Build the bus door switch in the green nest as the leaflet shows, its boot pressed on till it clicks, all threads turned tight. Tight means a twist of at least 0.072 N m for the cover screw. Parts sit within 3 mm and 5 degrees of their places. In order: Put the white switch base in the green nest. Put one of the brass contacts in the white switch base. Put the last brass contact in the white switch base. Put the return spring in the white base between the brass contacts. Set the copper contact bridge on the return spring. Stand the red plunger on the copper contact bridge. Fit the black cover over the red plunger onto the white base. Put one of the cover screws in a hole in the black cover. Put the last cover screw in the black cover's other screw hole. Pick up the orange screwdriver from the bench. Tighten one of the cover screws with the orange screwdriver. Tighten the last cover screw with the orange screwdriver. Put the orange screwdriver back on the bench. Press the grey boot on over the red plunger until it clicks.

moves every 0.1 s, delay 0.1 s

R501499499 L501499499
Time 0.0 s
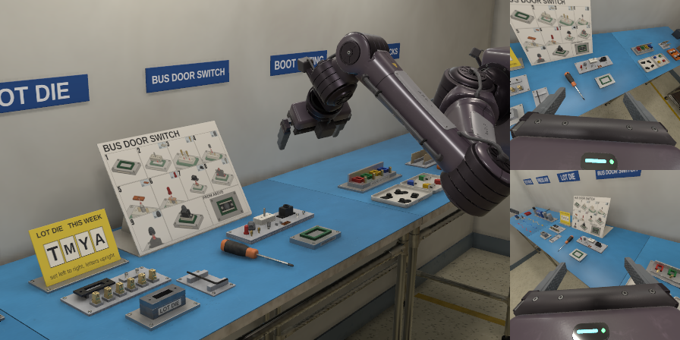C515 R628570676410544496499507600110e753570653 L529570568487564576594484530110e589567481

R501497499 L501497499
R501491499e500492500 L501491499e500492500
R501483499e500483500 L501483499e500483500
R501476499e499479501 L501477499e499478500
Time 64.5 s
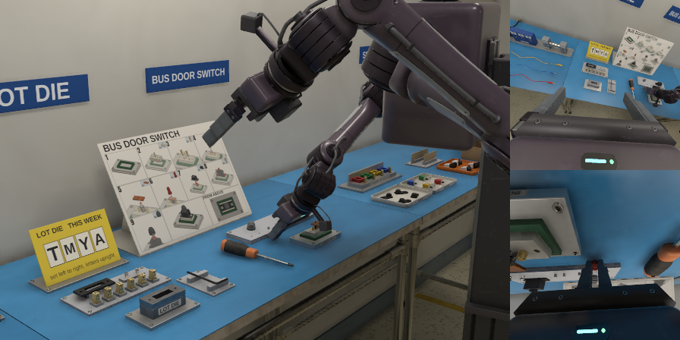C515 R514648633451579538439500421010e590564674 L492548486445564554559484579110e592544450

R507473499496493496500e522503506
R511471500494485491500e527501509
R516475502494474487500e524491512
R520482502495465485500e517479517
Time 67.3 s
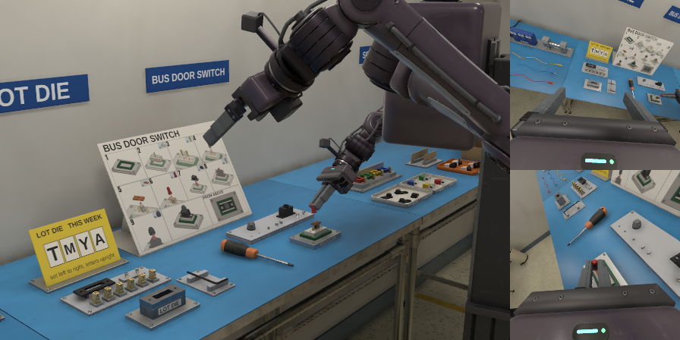C515 R541631635438560450451520585010e637537686 L493548487445564554559484579110e592544450

R505504501510487516500
R505505500507491511500
R504506500504496506500
R502506499e496502501
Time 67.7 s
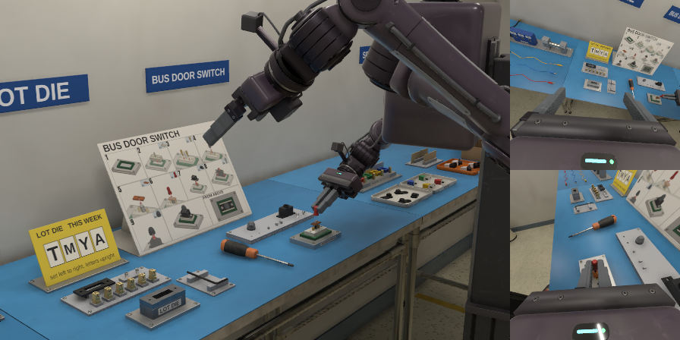C515 R543633635435554447437500578010e637538686 L493548487445564554559484579110e592544450

R501504500e496501501
R500502500e497500501
hold
R501500500
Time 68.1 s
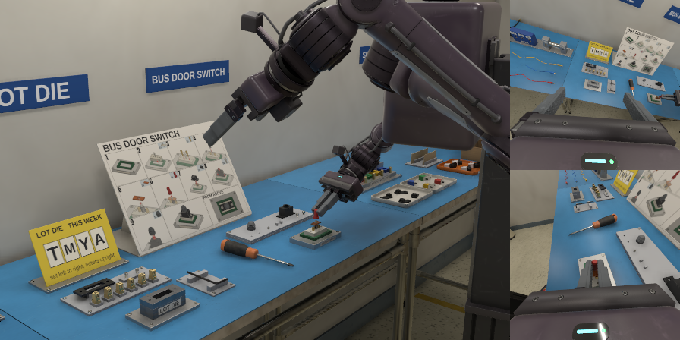C515 R542635635435554447437500578010e635538687 L493548487445564554559484579110e592544450

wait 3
R501500499
R501501498501499500500
R502502498
R502502499
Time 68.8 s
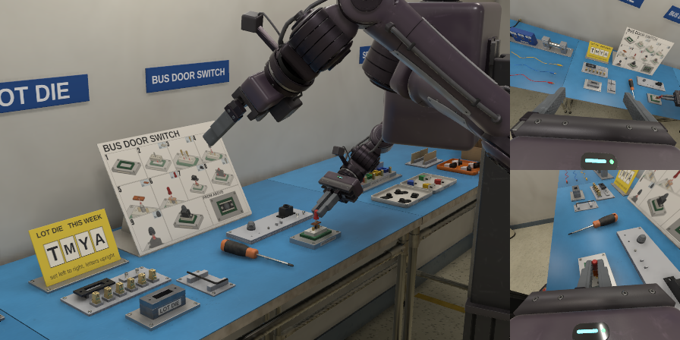C515 R543635635435555447437499577010e635539687 L493548487445564554559484579110e592544450

R501502499
R501502499
R501502500
R501502500
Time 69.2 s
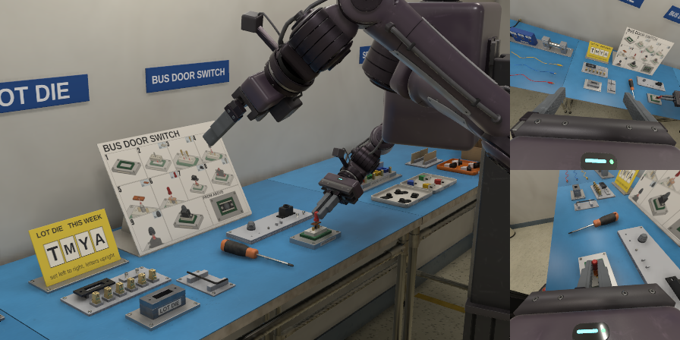C515 R543636635435555447437500577010e634539687 L493548487445564554559484579110e592544450

R501502500
hold
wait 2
R502500500
R502501500500500500510
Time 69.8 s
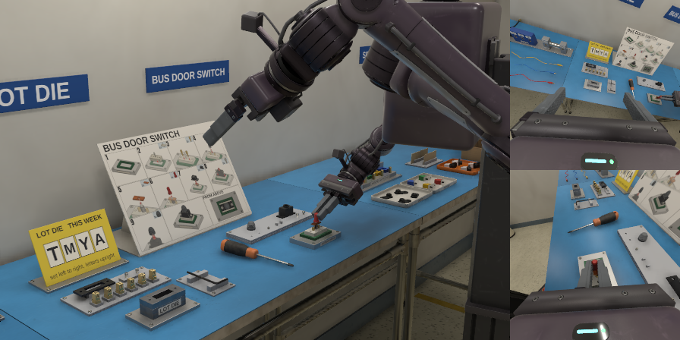C515 R543637635435555447437500577010e634540687 L493548487445564554559484579110e592544450

R501501500500500500506
hold
hold
hold
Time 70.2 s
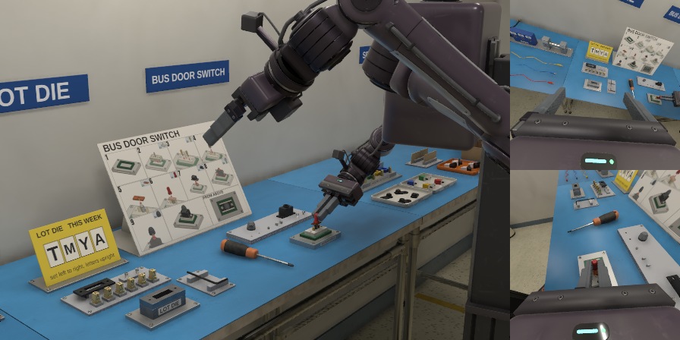C515 R543637635435555447437500577016e634540687 L493548487445564554559484579110e592544450

hold
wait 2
R501497499
R501493500
R501488502
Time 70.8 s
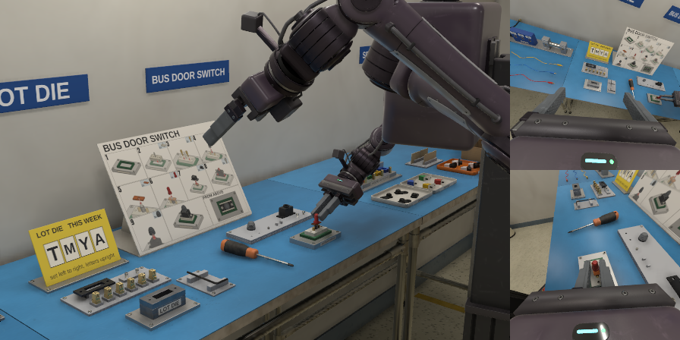C515 R543636635435555447437500577016e635539687 L493548487445564554559484579110e592544450

R499485504501500499516
R494487513501498498500
R489493524502496498500
R484497533502495498500
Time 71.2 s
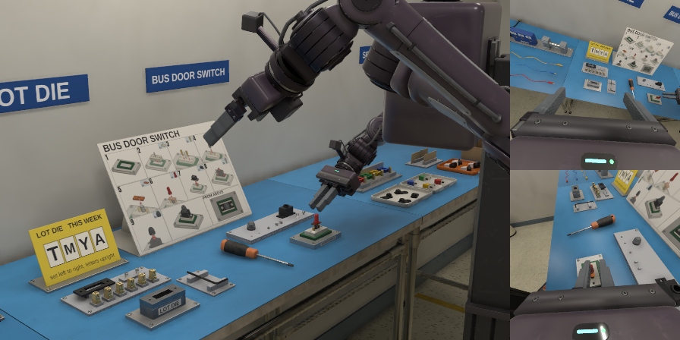C515 R540631641438557447434500576016e636536687 L493548486445564554559484579110e592544450

R482500537502494497500
R481502541503494496500
R481503541504494497500
R482504538504494497500
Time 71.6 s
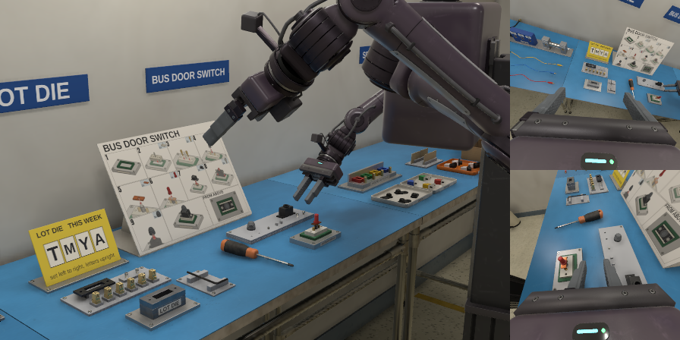C515 R532632658446562444428500569032e628538689 L493548487445564554559484579110e592544450

R484506533503495497500
R487508528502496498500
R490510523502497498500
R493511515502498499500
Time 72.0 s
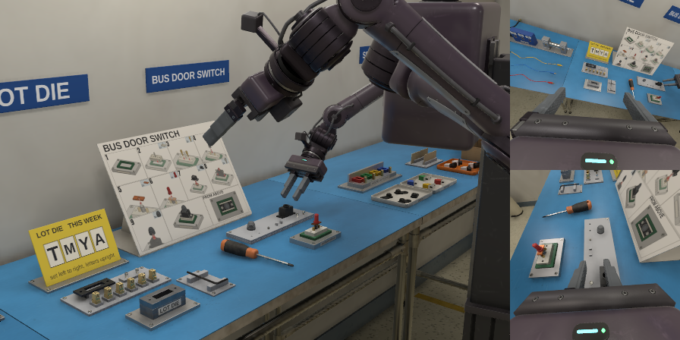C515 R525636671452566442423501564032e617541689 L493548487445564554559484579110e592544450

R497511508
R500508503
R501506501
R501504500
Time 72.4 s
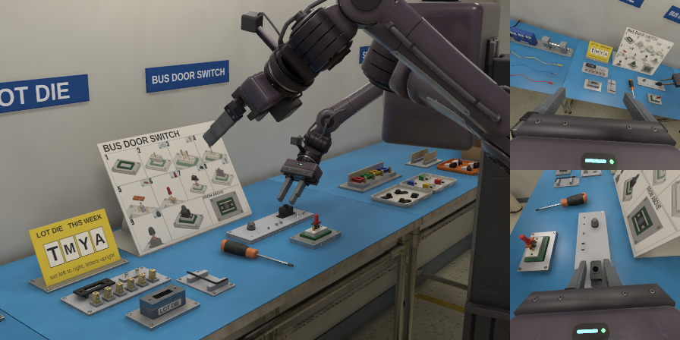C515 R524640674453567442423500564032e613543689 L493548487445564554559484579110e592544450

R501502500
hold
hold
hold
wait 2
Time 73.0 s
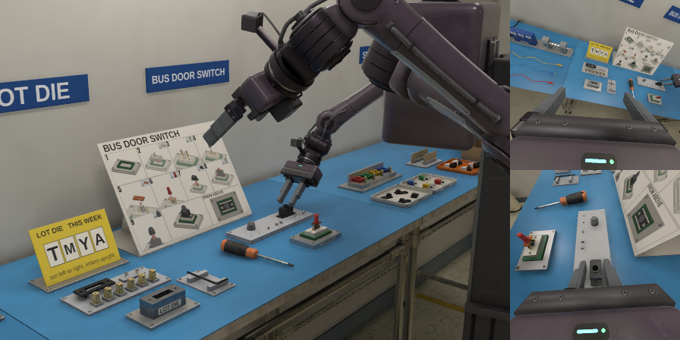C515 R524640674453567443423500564032e613543688 L493548487445564554559484579110e592544450

R501503499500501500500
R500506499500502500500
R500508499501503500500
R500508499501503500500
R501508499
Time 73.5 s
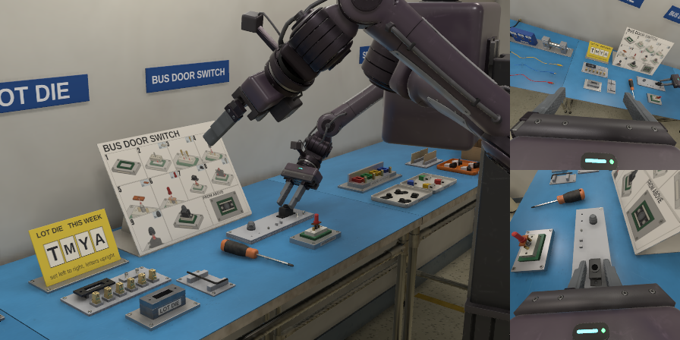C515 R524644673451567445425500566032e613545688 L493548487445564554559484579110e592544450

R501506499
R501504499
R501502500
hold
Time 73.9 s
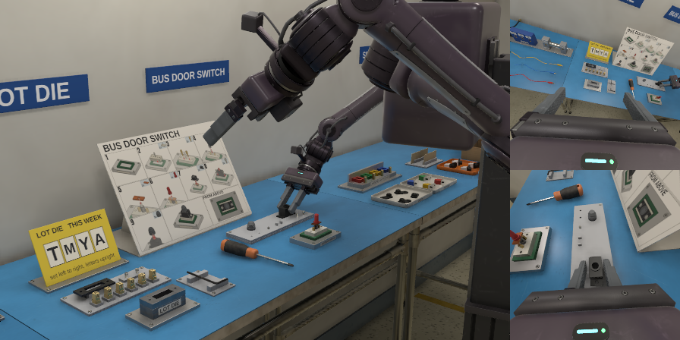C515 R524646673450567445426500567032e612546687 L493548487445564554559484579110e592544450

hold
R501499500500500500468
hold
hold
hold
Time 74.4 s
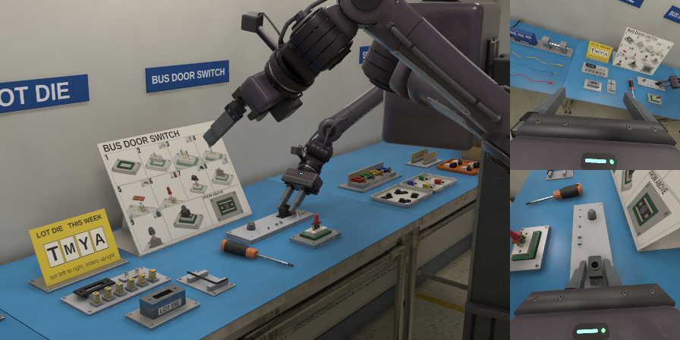C515 R524646673451567445426500567023e612546687 L493548487445564554559484579110e592544450

hold
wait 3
R501497499
R501493498
R504489494
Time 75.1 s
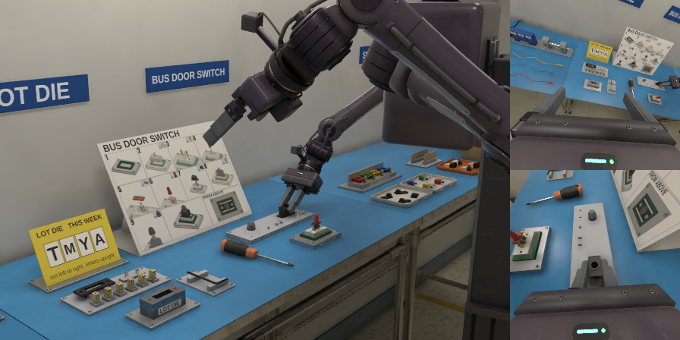C515 R524645673450567445426500567023e613545688 L493548487445564554559484579110e592544450

R507487488
R510485480
R513483474
R516482467499499500500
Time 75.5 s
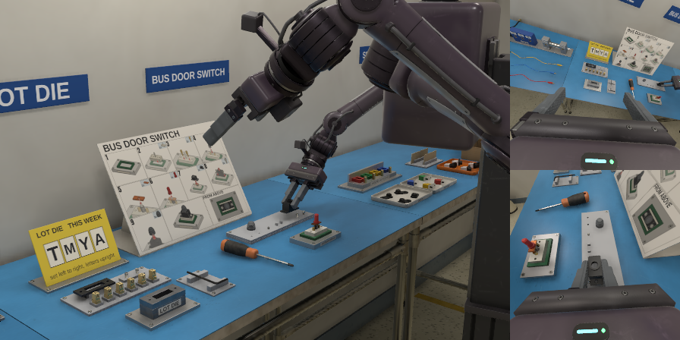C515 R528639665450568445426500567023e620541689 L493548487445564554559484579110e592544450

R518481462
R519481459
R519482459
R519485460
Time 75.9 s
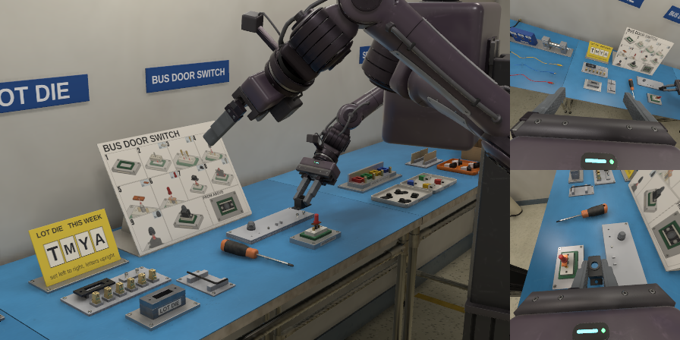C515 R535631648451567445425500566023e630537688 L493548487445564554559484579110e592544450

R518490463500499500500
R514497470
R511505477
R507511488
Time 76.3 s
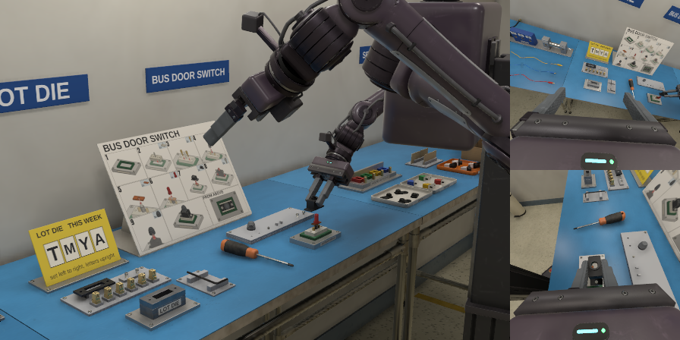C515 R541629634451567444425500566023e634536688 L493548486445564554559484579110e592544450

R502513496
R501511500e492504501
R501507500
R501503500
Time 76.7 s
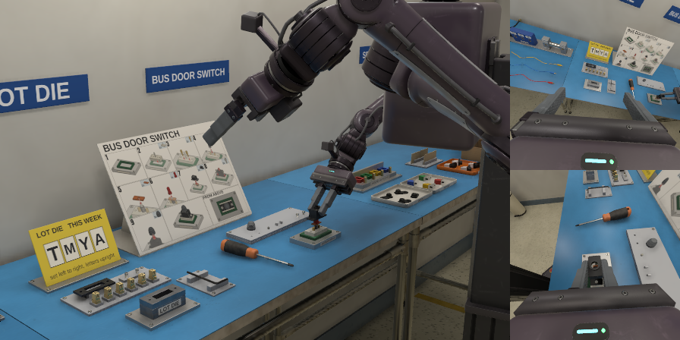C515 R542634634451567444425500566023e631537688 L493548487445564554559484579110e592544450

R502502499
R501501500
hold
hold
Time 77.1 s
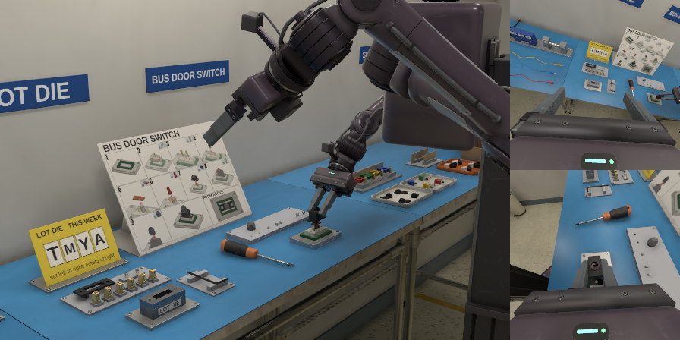C515 R542635633451567444425500566023e631538688 L493548487445564554559484579110e592544450

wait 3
R501500500
R501502499
R501502499
R501502500
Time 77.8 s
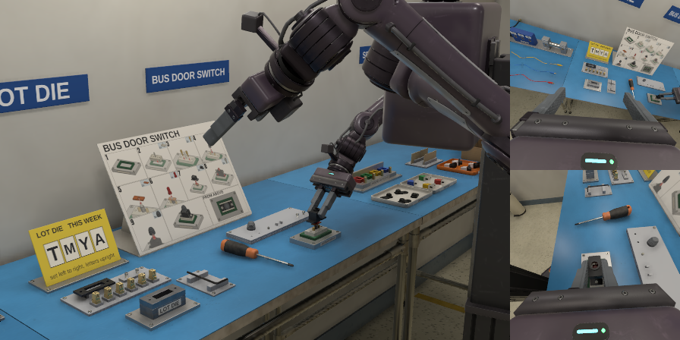C515 R542635633451567444425500566023e630538688 L493548487445564554559484579110e592544450

R501502500
R501503500
R501503500
hold
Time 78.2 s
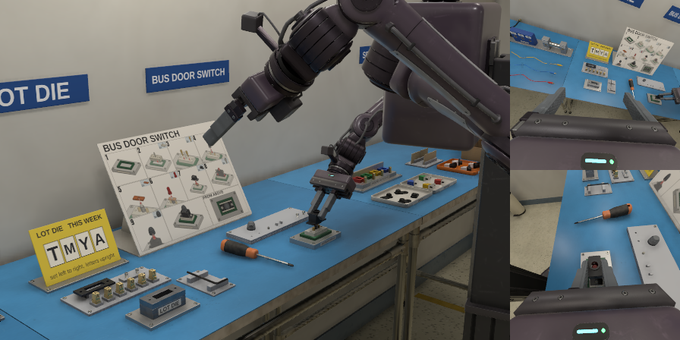C515 R542637633451567444425500566023e630539688 L493548487445564554559484579110e592544450

R501501499
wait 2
R501499500
hold
R501501500
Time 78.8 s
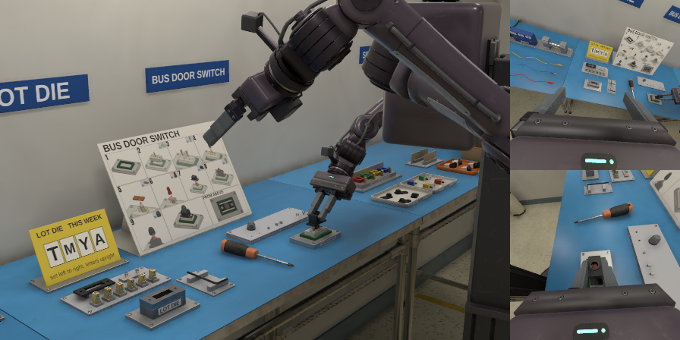C515 R542637633451567444425500566023e630539688 L493548487445564554559484579110e592544450

R501503500
R501505500
R501505500
R501504500
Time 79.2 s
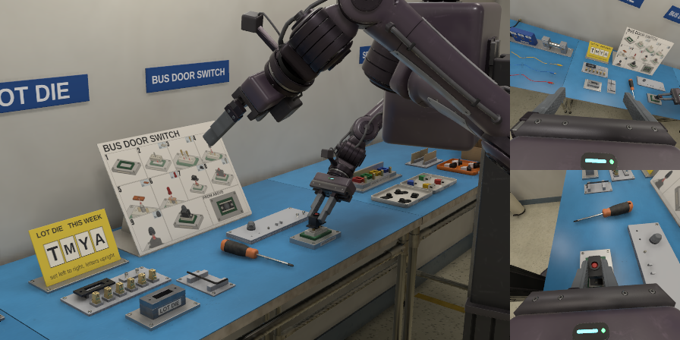C515 R542639633451567444425500566023e629540688 L493548487445564554559484579110e592544450

R501504500
R501503500
R501502500
hold
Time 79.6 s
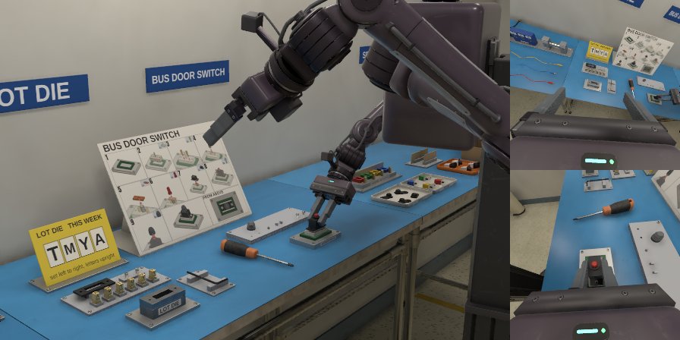C515 R542641633451567444425500566023e628541688 L493548487445564554559484579110e592544450

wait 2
R501500500
R501501500
R501502500
hold
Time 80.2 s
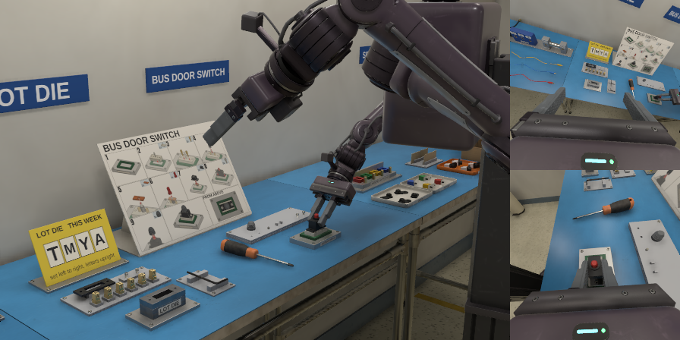C515 R542641634451567444425500566023e628541688 L493548486445564554559484579110e592544450

R500501499
hold
R501500500
hold
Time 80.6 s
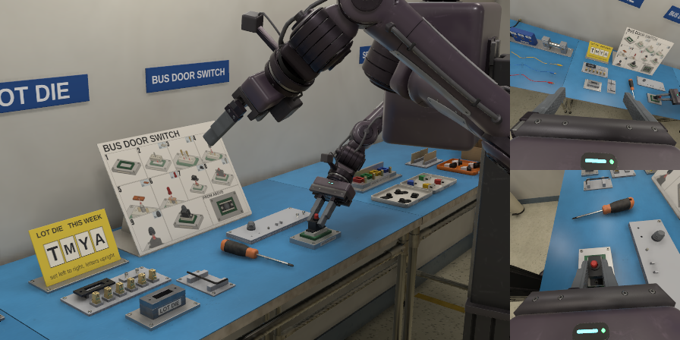C515 R541642633451567444425500566023e628541688 L493548486445564554559484579110e592544450

R501500500500500500510
R501500500500500500507
hold
hold
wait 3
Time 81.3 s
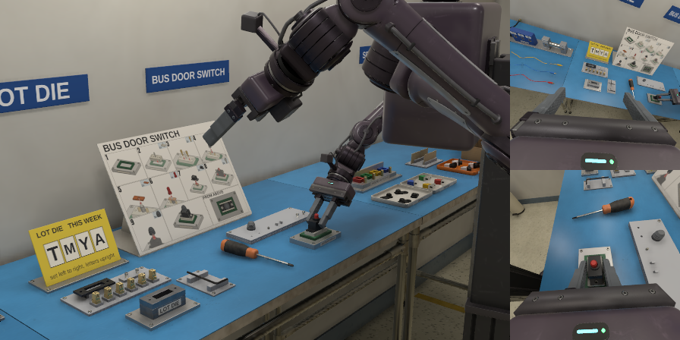C515 R541642634451567444425500566030e628542688 L493548487445564554559484579110e592544450

hold
R501496499
R501493499
R501487500
R501481502501500500487
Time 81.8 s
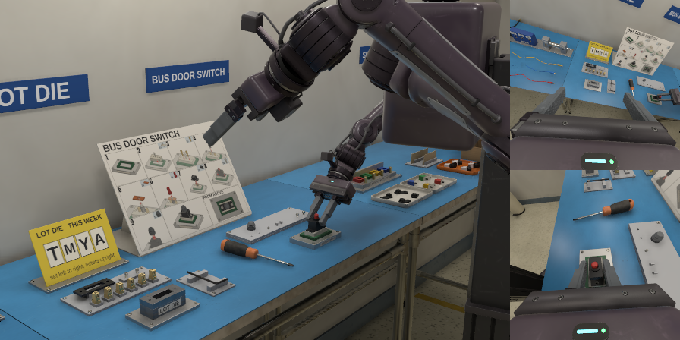C515 R541639633451567444425500566030e629540688 L493548487445564554559484579110e592544450

R501480508504500497500
R500483515507500494500
R497489522510500492500
R497496527512500490500
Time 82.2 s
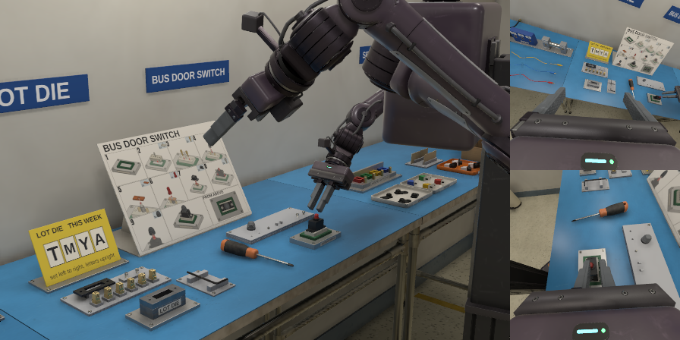C515 R541632640457576451425500566017e631535688 L493548486445564554559484579110e592544450

R496500530513500489500
R497503531513500488500
R497505530513500489500
R498507530514500489500
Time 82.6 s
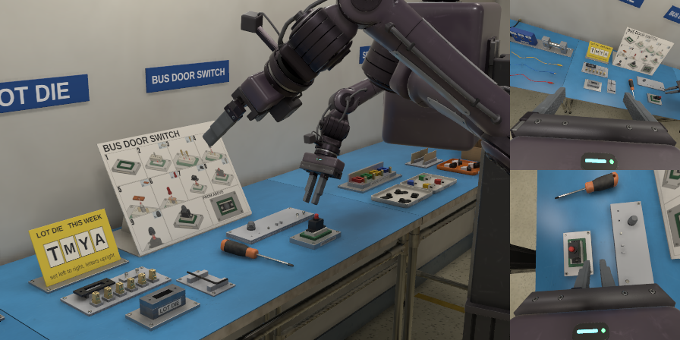C515 R539633653471590467425500566017e624535690 L492548487445564554559484579110e592544450

R498508531514500488500e471500502
R497509531513500489500
R497510528512500490500
R499511525512500490500
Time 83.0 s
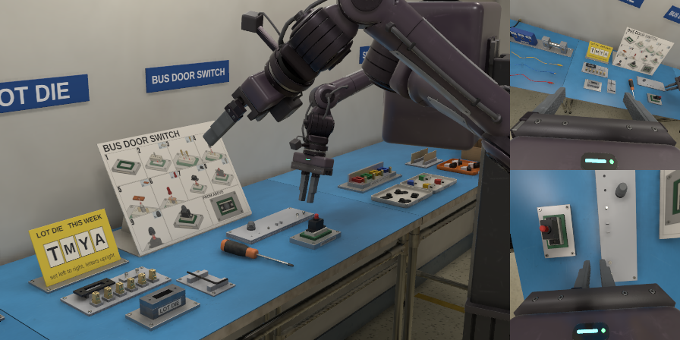C515 R538637666487598486425500566017e612536690 L493548487445564554559484579110e592544450

R499511522510500491500
R499511519508500493500
R500512514506500495500
R501512508504500497500
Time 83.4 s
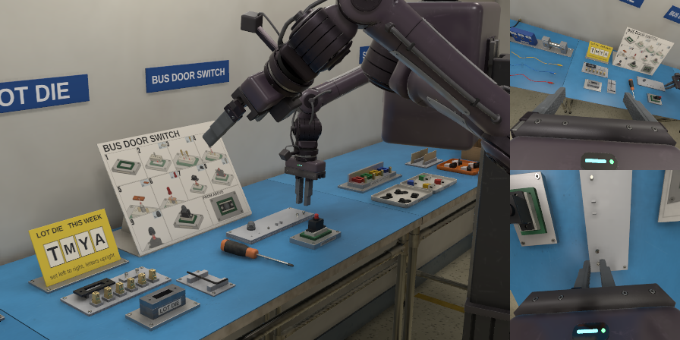C515 R537642675498600498425500566017e602538689 L493548486445564554559484579110e592544450

R501509504
R501506501501500500500
R501504499
R501502500
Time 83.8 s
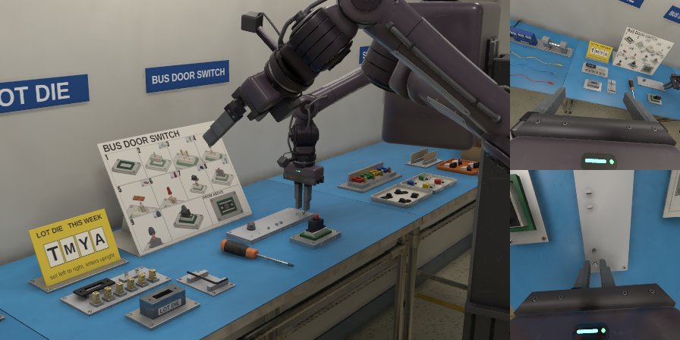C515 R537646676500600500424500566017e600540688 L493548486445564554559484579110e592544450

R501501500
hold
hold
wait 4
R501501500
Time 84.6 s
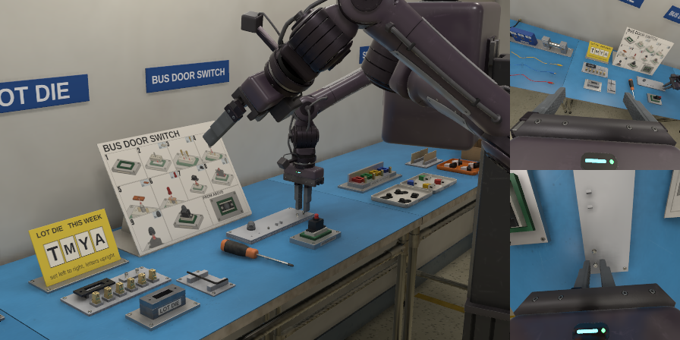C515 R537646676500600500424500566017e600540688 L493548486445564554559484579110e592544450

R501502500
R501503500
R501504500
R502504500
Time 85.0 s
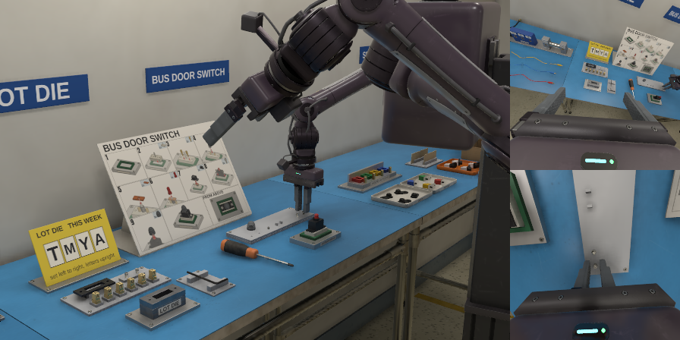C515 R537648676500600500425500566017e600541688 L493548486445564554559484579110e592544450

R501503500
hold
R501500500
R501500500500500500483
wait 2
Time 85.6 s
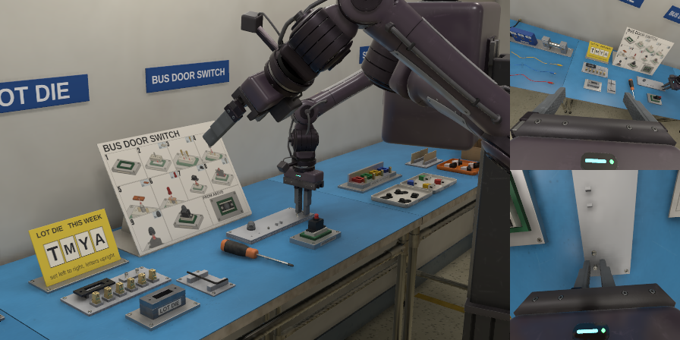C515 R537649676500600500425500566017e600541687 L493548486445564554559484579110e592544450

hold
hold
hold
hold
